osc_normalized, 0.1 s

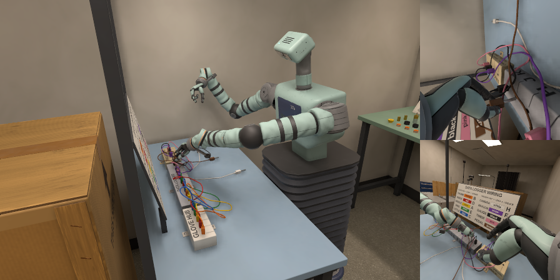R 410 -401 1129, 0 64 -77, 94 25 21, 16, tips 12 20 104, 12 60 106, 5 36 62. L 599 -181 921, 73 -4 -68, 0 100 -5, 4, tips 12 -27 104, 14 -49 106, 6 -38 52. Base. Camera 766 1024 1535, -25 -88 -40, -95 29 -5

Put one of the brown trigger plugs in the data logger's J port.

[0.000, 0.000, 0.000, 0.000, 0.000, 0.000, 0.59, 0.000, 0.000, 0.000, 0.000, 0.000, 0.000, 0.000, 0.000, 0.000, 0.000, 0.000, 0.000, 0.000, 0.000, 0.000, 1.00, 0.000, 0.000, 0.000, 0.000, 0.000, 0.000, 0.000, 0.000, 0.000, 0.000, 0.000, 0.000]
